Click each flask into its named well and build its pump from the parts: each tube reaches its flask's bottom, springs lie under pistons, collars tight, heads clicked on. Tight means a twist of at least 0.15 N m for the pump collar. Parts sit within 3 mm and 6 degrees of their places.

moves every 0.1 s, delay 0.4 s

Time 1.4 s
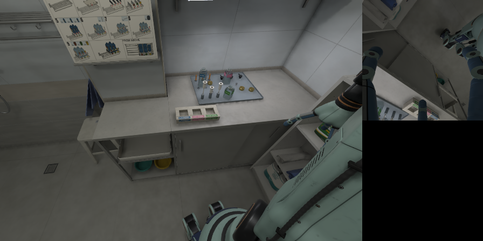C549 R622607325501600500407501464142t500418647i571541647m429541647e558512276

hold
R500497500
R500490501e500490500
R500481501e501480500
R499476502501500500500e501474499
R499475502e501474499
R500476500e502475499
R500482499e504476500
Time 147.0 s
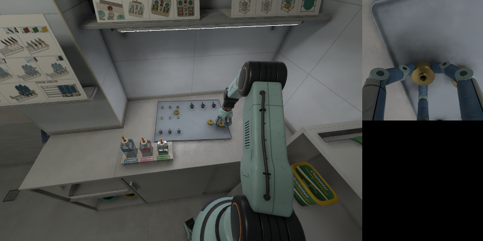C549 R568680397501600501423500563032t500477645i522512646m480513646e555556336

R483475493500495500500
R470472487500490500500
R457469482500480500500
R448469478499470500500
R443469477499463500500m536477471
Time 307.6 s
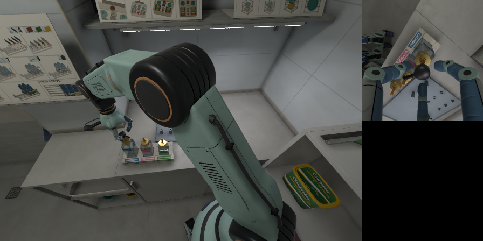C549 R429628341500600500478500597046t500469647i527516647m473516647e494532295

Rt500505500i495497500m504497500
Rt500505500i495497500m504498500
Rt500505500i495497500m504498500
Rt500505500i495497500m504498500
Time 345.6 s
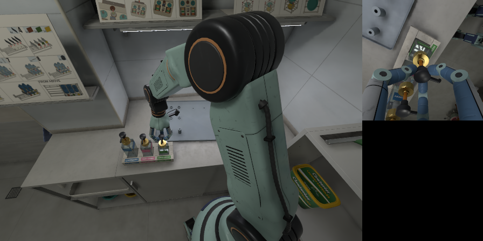C549 R473641345498599490505490401022t500480646i515510645m483511646e514523298

R501511499
R499498501
Ri464478469m536478470
hold
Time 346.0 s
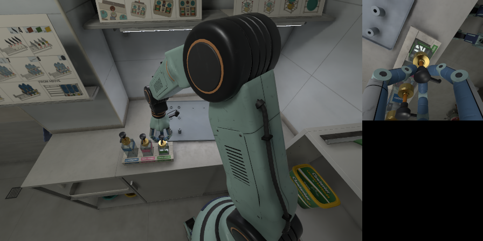C549 R473643345498599490505490401022t500481645i515510645m483511645e514523299

hold
hold
hold
R501498499
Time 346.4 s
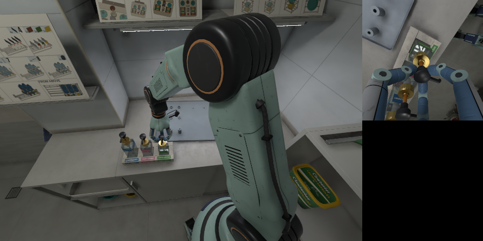C549 R473642345498599490505490401022t500480645i515510645m483511645e514523299

R501496499
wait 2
R500500501
R500501501t500524487i471483479m529482480
R500501500t500509497i489493495m511493495
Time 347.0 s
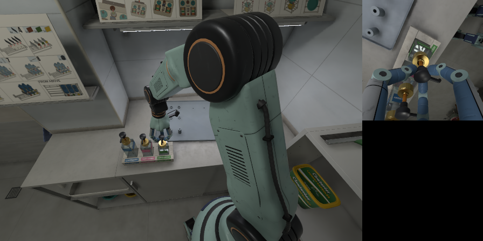C549 R474641345498599490505490401022t500480646i515510645m483511645e514523298

R500502500t500499500i501500500m499500500
Rt500497500i502501500m498501500
Rt500496499i503502499m496502499
Rt500494500i507504500m495503500
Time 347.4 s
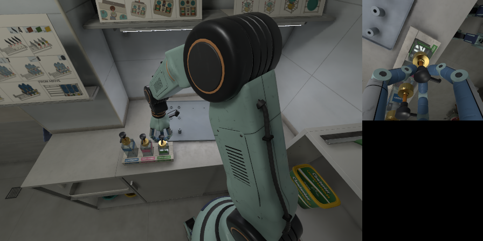C549 R473642345498599490505490401023t500480646i515510646m483511646e514523299

hold
Rt500498501m497501501
hold
R500499500t500495500i505502500m495502500
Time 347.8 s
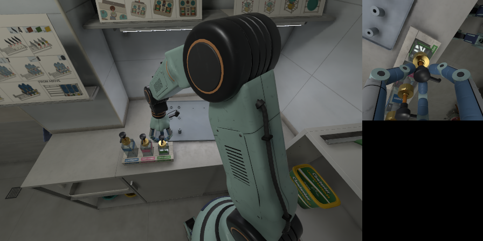C549 R473642345498599490505490401033t500474646i520512646m479513646e514523299

R500491500t500483500i515508500m485508500
R501482499500502500500t500481500i517509500m484509500
R502479497501508499500m488507500
R502481496501515498500
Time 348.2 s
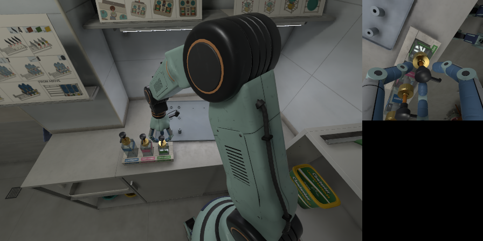C549 R473642345498599490505490401046t500469647i526515646m473515646e514523299

R503480494501525497500
R505478491502533496500
R507476488503538496500
R508475486503541497500
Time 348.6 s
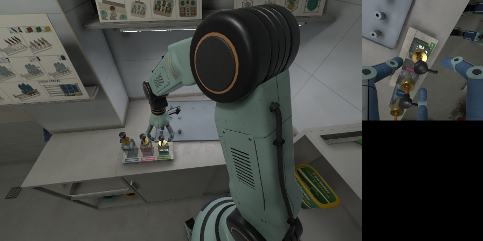C549 R474634344498600491493491401078t500453647i541523646m460523647e517520294

R509477485502541498500
R510479484502539498500
R508485486502531498500
R507491487502523498500
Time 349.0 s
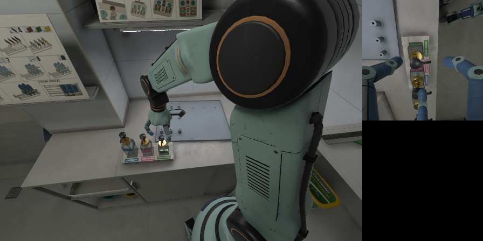C549 R477623339499600496441496420079t500452647i542524646m459524646e523514285

R505499491501515499500
R504505494500509500500
R502506497
R500502499500501500500
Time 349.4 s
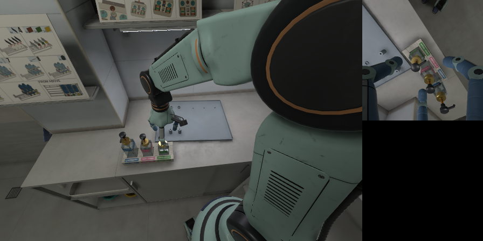C549 R481617333500600500409500459079t500452647i542524646m459524646e529510276

hold
R500500500
hold
hold
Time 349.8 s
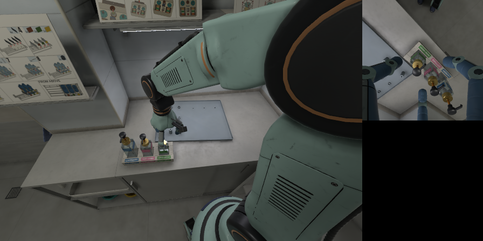C549 R482618331499600500407500464079t500452647i542524646m459524646e530510275

hold
hold
hold
hold
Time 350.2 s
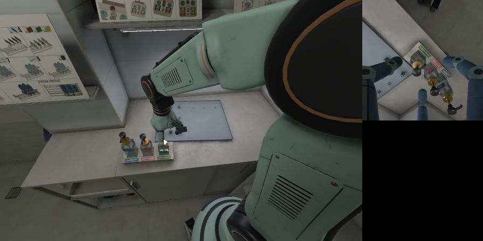C549 R482618331500600500407500464079t500452647i542524646m459524646e530510275

hold
hold
hold
hold
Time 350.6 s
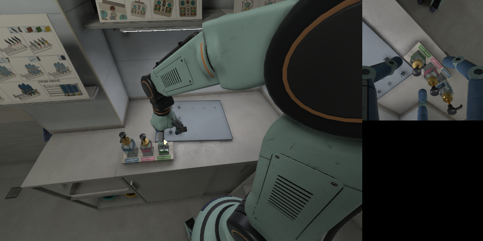C549 R482618331500600500407500464079t500452647i542524646m459524646e530510275

done
